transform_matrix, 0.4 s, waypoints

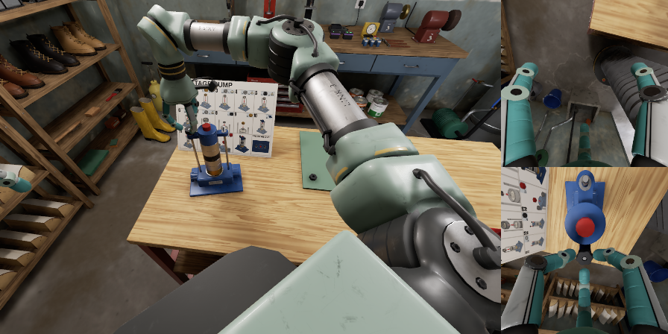R 606 -176 272, 0 0 -100, -55 83 0, 31, tips 0 -24 147, 20 12 146, -21 12 147. L 439 216 395, 0 0 -100, 0 -100 0, 142, tips 0 82 147, 71 -41 147, -71 -41 147. Base. Head -35 48. Camera 92 -44 641, 55 -38 -74, -57 -82 0
right matrix: -0.835 -0.550 0.001 0.606 -0.550 0.835 -0.002 -0.176 0.000 -0.003 -1.000 0.272; gripper: 0.031; thumb: 0.000 -0.024 0.147; index: 0.020 0.012 0.146; middle: -0.021 0.012 0.147
left matrix: 1.000 0.000 -0.002 0.439 0.000 -1.000 -0.001 0.216 -0.002 0.001 -1.000 0.395; gripper: 0.142; thumb: 0.000 0.082 0.147; index: 0.071 -0.041 0.147; middle: -0.071 -0.041 0.147
base: 0.000 0.000 0.000
head: -0.606 0.835

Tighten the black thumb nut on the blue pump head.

right matrix: 0.104 -0.995 0.001 0.606 -0.995 -0.104 -0.001 -0.176 0.001 -0.001 -1.000 0.272; gripper: 0.032; thumb: 0.000 -0.023 0.146; index: 0.021 0.012 0.147
left matrix: 1.000 0.000 -0.001 0.439 0.000 -1.000 0.000 0.216 -0.001 0.000 -1.000 0.395
